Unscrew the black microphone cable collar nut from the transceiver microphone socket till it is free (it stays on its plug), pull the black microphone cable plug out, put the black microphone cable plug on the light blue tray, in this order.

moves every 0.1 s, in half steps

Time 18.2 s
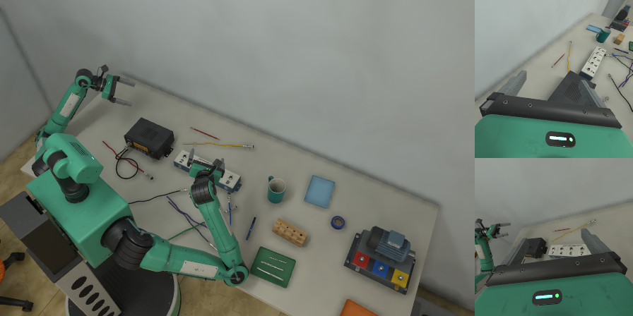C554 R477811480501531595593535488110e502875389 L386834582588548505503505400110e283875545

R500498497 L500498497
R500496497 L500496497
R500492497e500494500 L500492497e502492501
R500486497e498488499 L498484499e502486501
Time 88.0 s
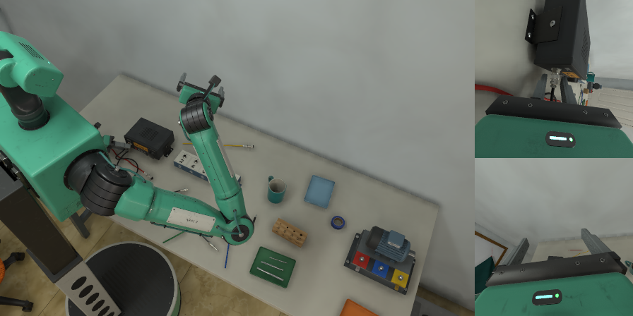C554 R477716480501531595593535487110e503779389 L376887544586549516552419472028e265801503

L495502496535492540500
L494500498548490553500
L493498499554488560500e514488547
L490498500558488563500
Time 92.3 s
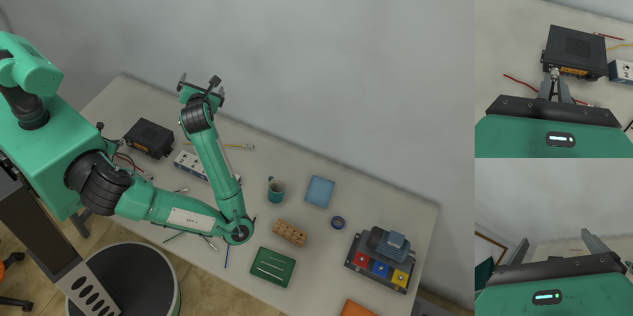C554 R477716480501531595593535487110e502780389 L371864536534567566589500453016e265798509

L510386487
L514388485
L518394484
L525400481
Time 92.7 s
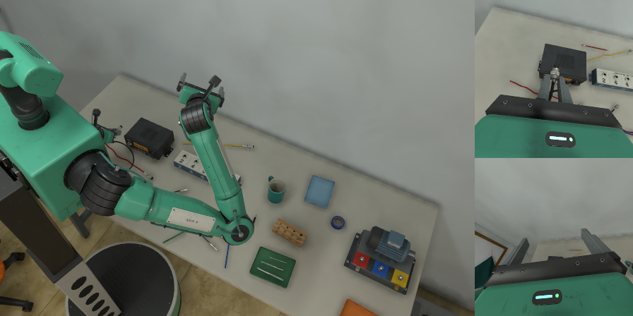C554 R477716480501531595593535487110e502780389 L374841534534567566589500454016e264794514

L533414477
L538430477
L543448475
L541464476
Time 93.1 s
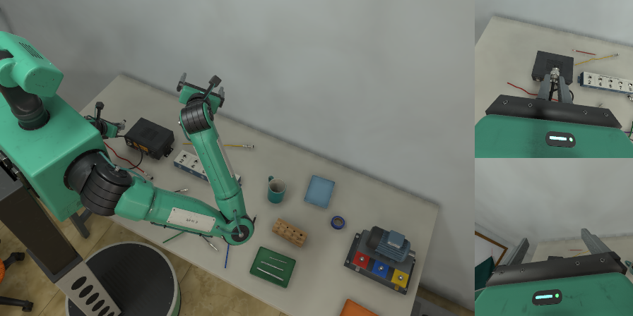C554 R477716480501531595593535487110e502779389 L383828529534567566589500454016e273801513

L525480484
hold
hold
hold
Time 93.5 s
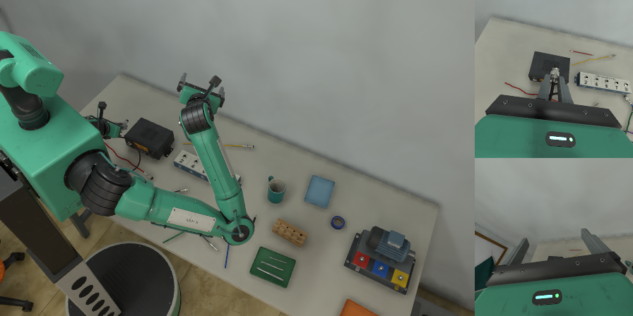C554 R477716480501531595593535487110e502779389 L385827528534567566589500454016e277805512

hold
hold
hold
hold
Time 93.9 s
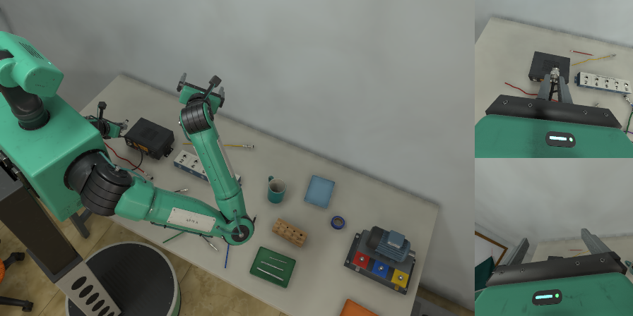C554 R478716480501531595593535487110e502779389 L385827528534567566589500454016e277805512

hold
hold
hold
hold
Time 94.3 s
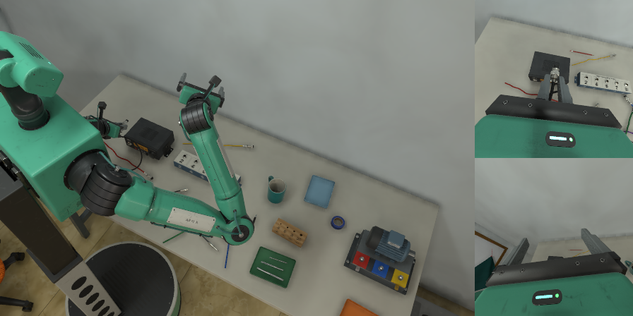C554 R477716480501531595593535487110e502779389 L385827528534567566589500454016e277805512

hold
hold
hold
hold
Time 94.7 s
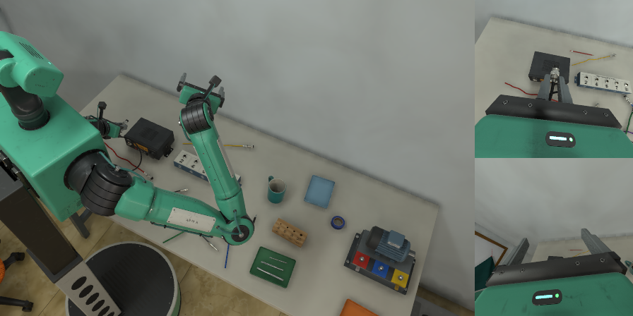C554 R477716480501531595593535487110e502779389 L385827528534567566589500454016e277805512

hold
hold
hold
hold
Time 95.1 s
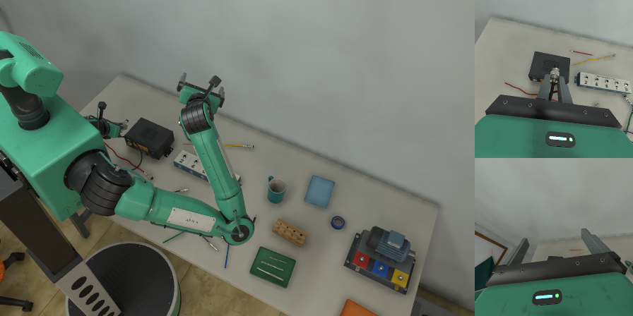C554 R477716480501531595593535487110e502779389 L385827528534567566589500454016e277805512

hold
hold
hold
hold
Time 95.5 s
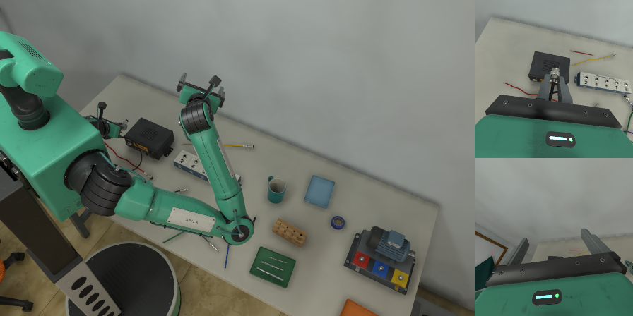C554 R477716480501531595593535487110e502779389 L385827528534567566589500454016e277805512

B501497500
B502491500
B504483500
L502498497 B506476500
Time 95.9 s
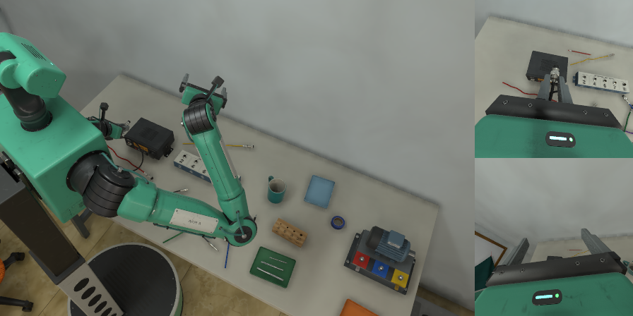C554 R481716478501531595593535487110e506779387 L389827526534567566589500454016e280805510

B508470500
B510463500
B512457499
B513451499
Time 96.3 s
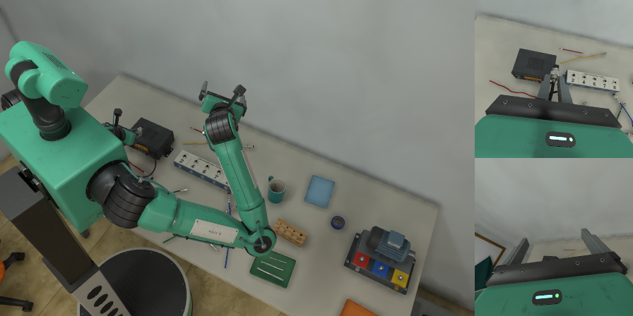C554 R496716470502531595593535487110e519780380 L404827518534567566589500454016e294804503

L501498496 B514446500
B515441500
B516437500
B517434500
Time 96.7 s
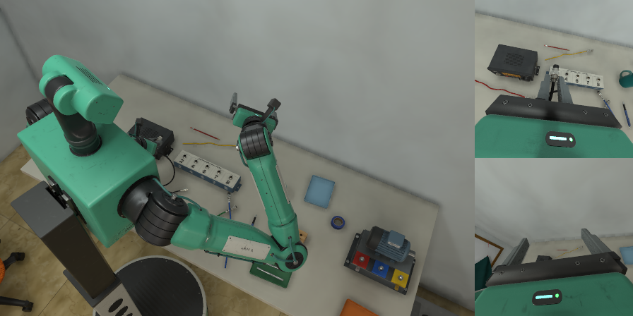C554 R519716458501531595593535487110e541779368 L427827505534567566589500454016e316804491

B518431500
B518429499
B519428499
B519427500
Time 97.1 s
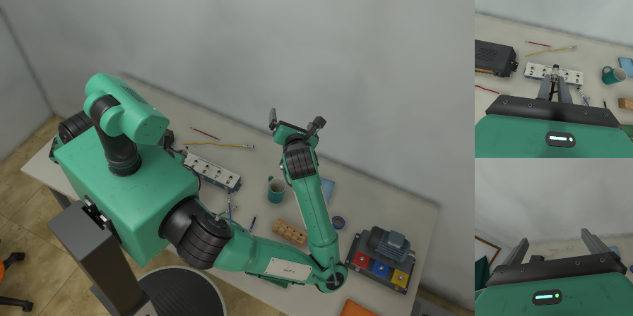C554 R547716443502531595593535487110e568779353 L455827491534567566589500454016e343805477

B519427500
B518429500
B518431499
B518433499
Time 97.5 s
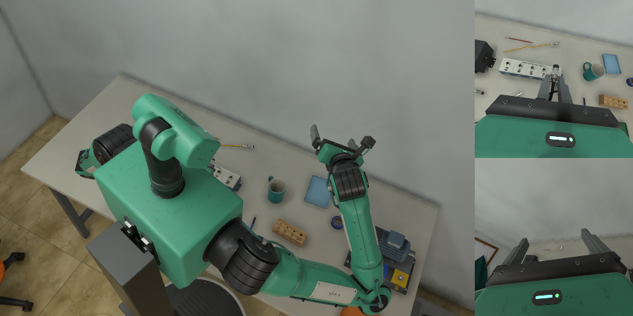C554 R574716428502531595593535487110e595779339 L482827476534567566589500453016e370805462

B517436500
B516439500
B514444500
B513449499
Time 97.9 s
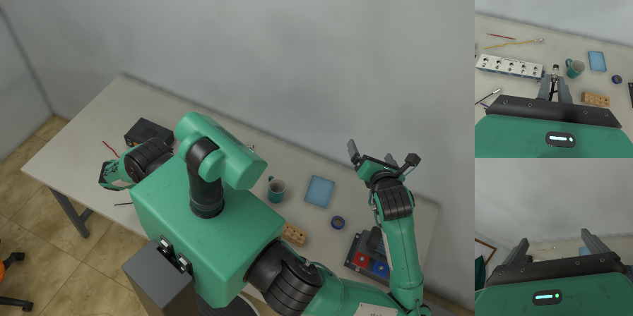C554 R597716415502531595593535487110e619779326 L505827464534567566589501453016e394805450

B512455500
B510461500
B508468500
B507474500
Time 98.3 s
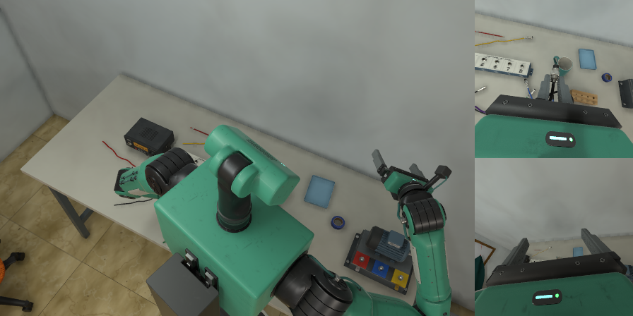C554 R611716408502531595593535487110e634779318 L519827456534567566588501453016e409804442

B505481500
B503488500
hold
hold
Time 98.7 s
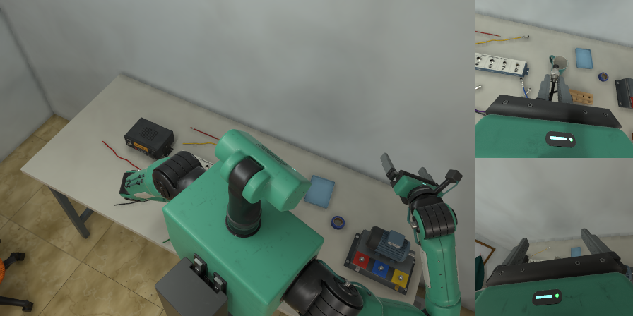C554 R615716406502531595593535487110e639779315 L523827454534567566588501453016e414804439

hold
hold
hold
hold
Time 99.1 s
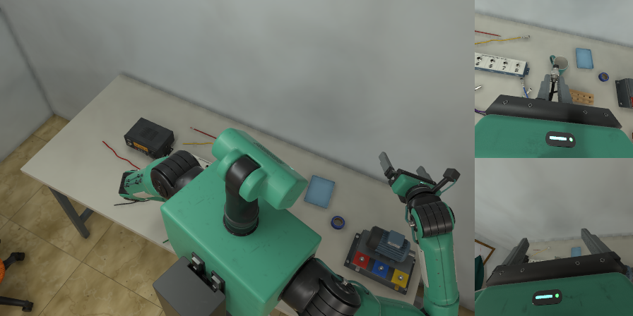C554 R614716406502531595593535487110e639779315 L522827454534567566588500453016e414804439

hold
hold
hold
hold
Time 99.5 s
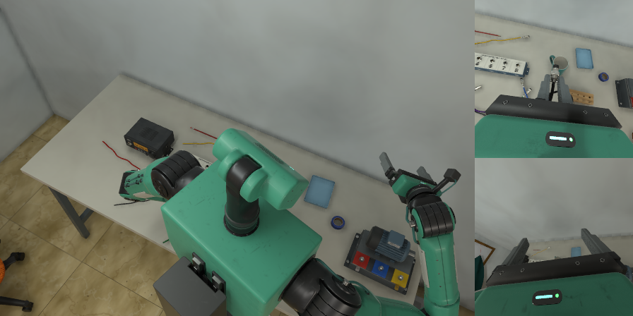C554 R614716406502531595593535487110e639779315 L522827454534567566588500453016e414805439

hold
L518496506499504502500
L539492518499508502500
L560490527496510502500
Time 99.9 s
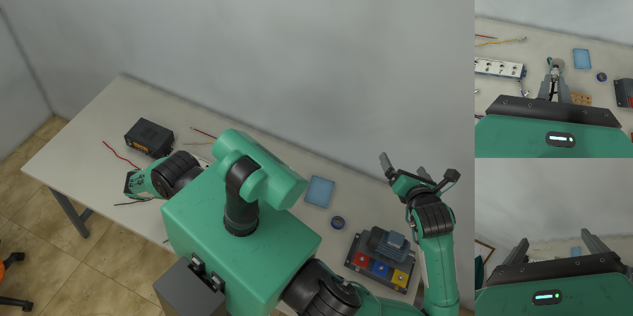C554 R614716406502531595593535487110e639779315 L528826457536568564587501450016e418806441

L571490533495512503500
L584492538495516503500
L592494541492518504500
L596498542492518504500e586508537
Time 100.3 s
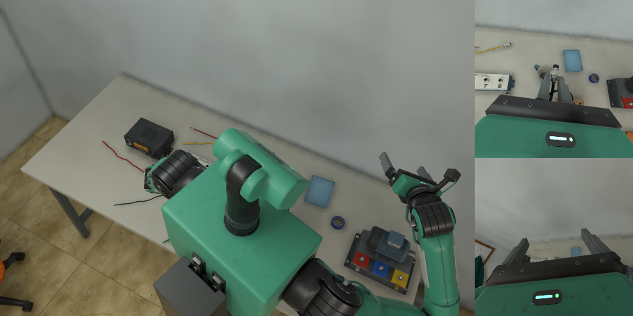C554 R615716406502531595593535487110e639779315 L546825465540572556581501441016e433808449

L598502544493518505500e587506532
L598510544495518503500
L595516544493518502500
L592526541492518504500
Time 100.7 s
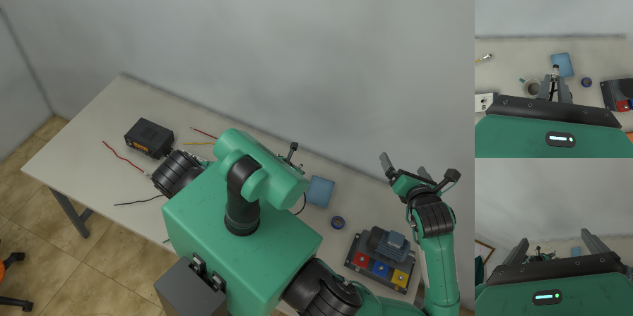C554 R615716406502531595593535487110e639779315 L567828475544576548573501431016e451808456

L590534540493516505500
L586546539495514503500e572496508
L578558536496512502500
L567566532
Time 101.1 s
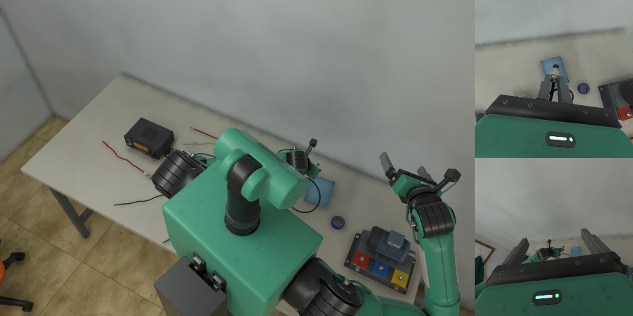C554 R615716406502531595593535487110e639779315 L585839483546579540566500425016e466807458

L556570526
L542570520
L529568515
L520562510
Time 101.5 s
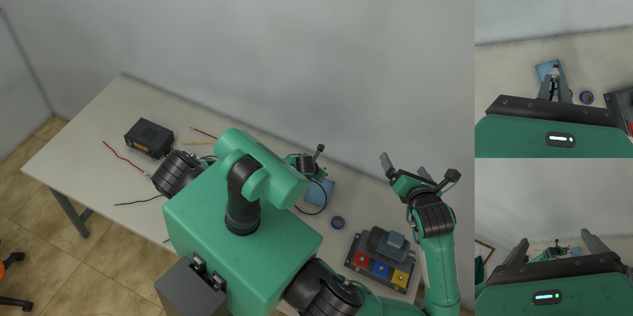C554 R615716406502531595593535487110e639779315 L594853488546579540566500425016e475808456

L513552505
L505530504
hold
hold
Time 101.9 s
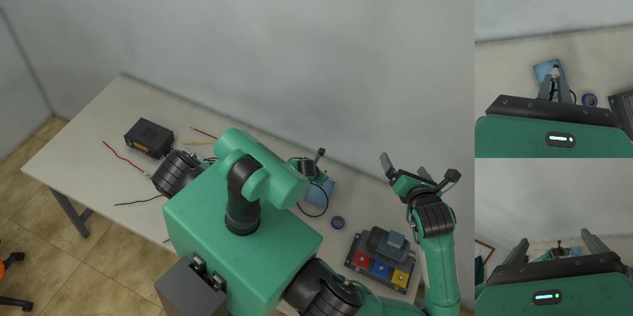C554 R615716406502531595593535487110e639779315 L596859489546579540566500425016e478808455

hold
hold
hold
hold
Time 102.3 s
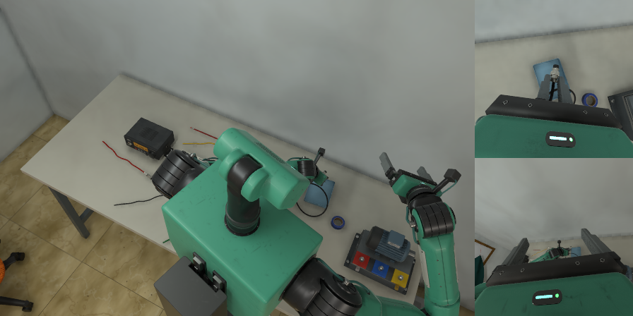C554 R615716406502531595593535487110e639779315 L596859488546579540566500425016e478808455

hold
hold
hold
L502524504e511506489
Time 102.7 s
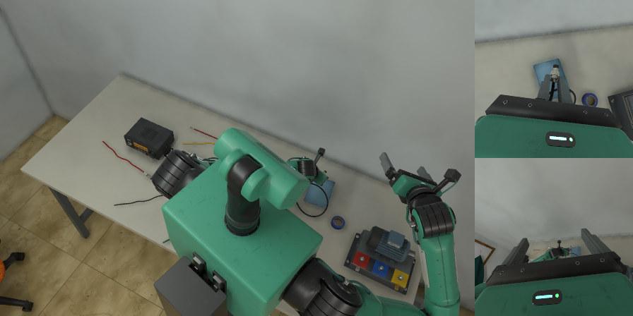C554 R615716406502531595593535487110e639779315 L596859489546579540566500425016e478808455

L505552509
L510572510
L509578512
L505580509
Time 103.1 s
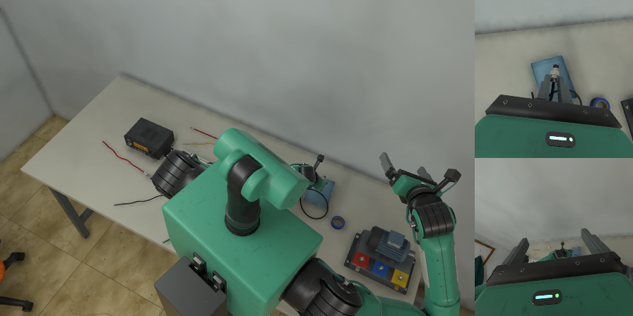C554 R615716406502531595593535487110e639779315 L598875491546579540566500425016e483810451

L503572505
L502562504501500498500
L502552501
L497542500
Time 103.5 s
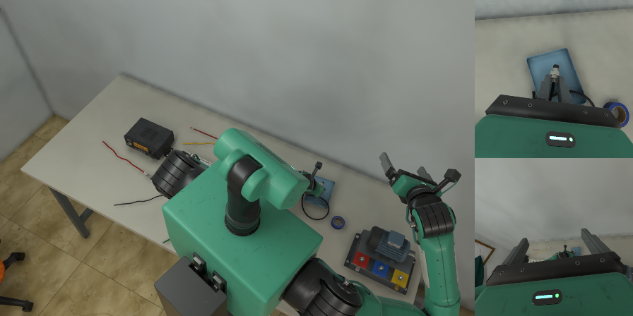C554 R615716406502531595593535487110e639779315 L599888492547579541566500425016e488810448

L498530499
L497516500
hold
L496498499
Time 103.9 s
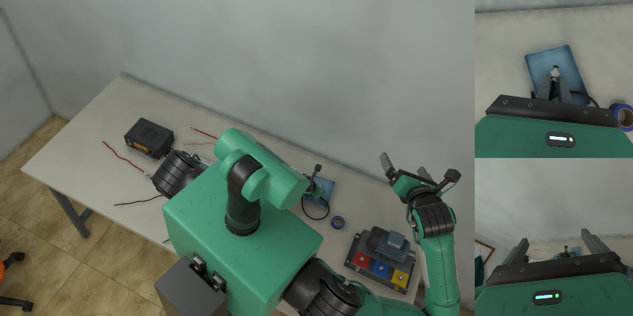C554 R615716406502531595593535487110e639779315 L599891492547578541566500425016e491810447

hold
hold
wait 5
L498504499
L498508499
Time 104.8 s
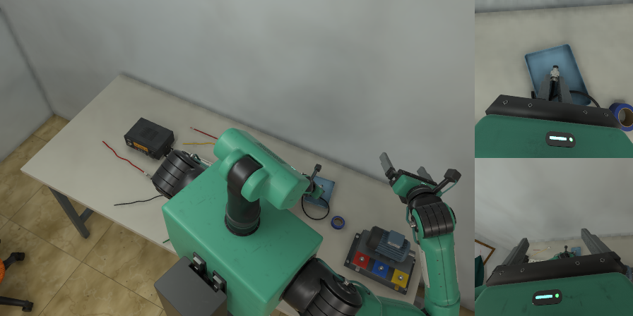C554 R615716406502531595593535487110e639779315 L599892492547579541566500425016e491810446

L498510499
L497508500
L496510499
L496510499
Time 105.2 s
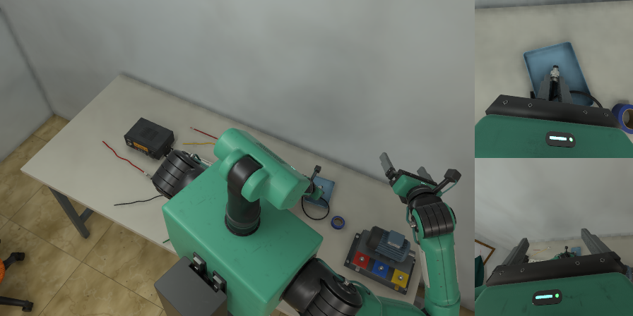C554 R615716406502531595593535487110e639779315 L599894492547578541566500425016e492810446

L497496500
L496496499
hold
hold
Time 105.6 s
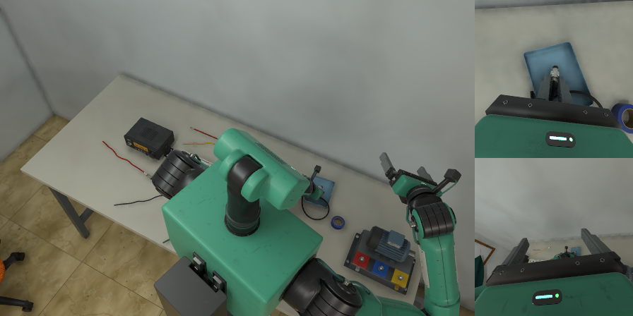C554 R615716406502531595593535487110e639779315 L599893492547578541566500425016e492810446

hold
hold
L498500499500500500516
hold
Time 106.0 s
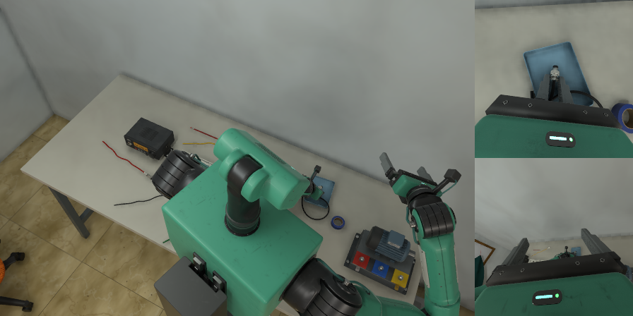C554 R615716406502531595593535487110e639779315 L599894492547578541566500425029e492810446

hold
hold
L497494500
L496478499
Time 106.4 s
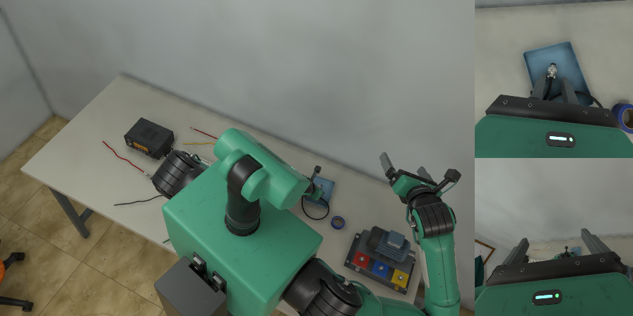C554 R615716406502531595593535487110e639779315 L599894492547578541566500425032e492810446

L492460497
L491442493
L484432488500500500512
L476422482
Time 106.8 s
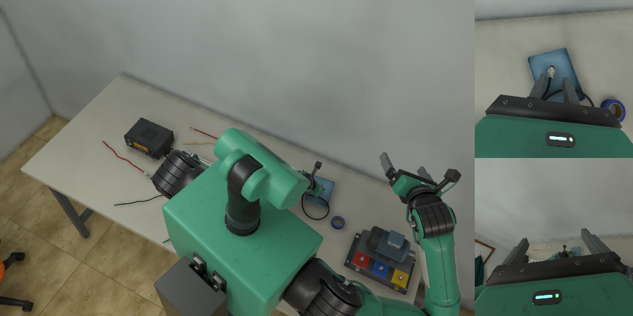C554 R615716406502531595593535487110e639779315 L597883491547578541566500425044e485810449

L468420475500500500511
L462426470
L461434469500500500509e451504505
L463444469
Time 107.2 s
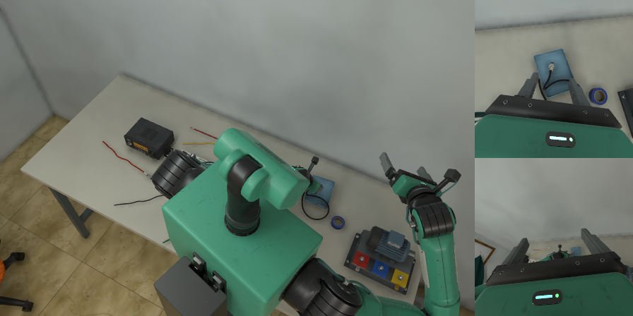C554 R615716406502531595593535487110e639779315 L590868485547578541566500425064e473811452

L467452471498500499506
L468460475
L475470480500500500500
L485482486
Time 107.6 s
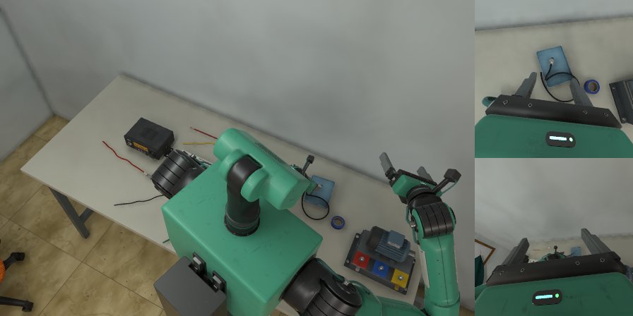C554 R615716406502531595593535487110e639779315 L584859480547578541566500425070e465811453

hold
hold
hold
hold
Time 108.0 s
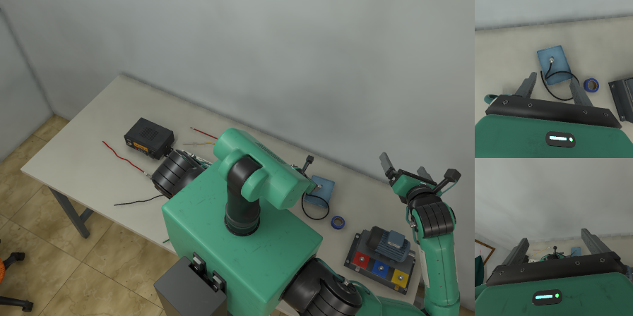C554 R615716406502531595593535487110e639779315 L584859479547578541566500425070e465811453

hold
hold
hold
hold
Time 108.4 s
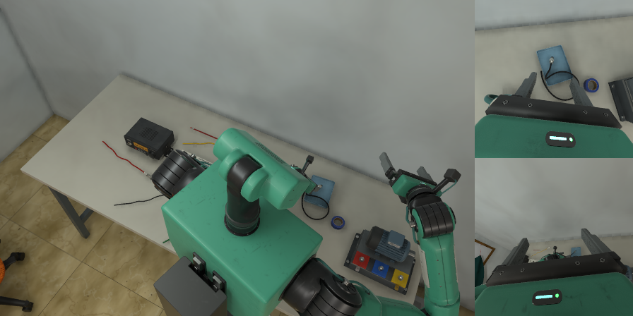C554 R615716406502531595593535487110e639779315 L584859479547578541566500425070e465811453

done
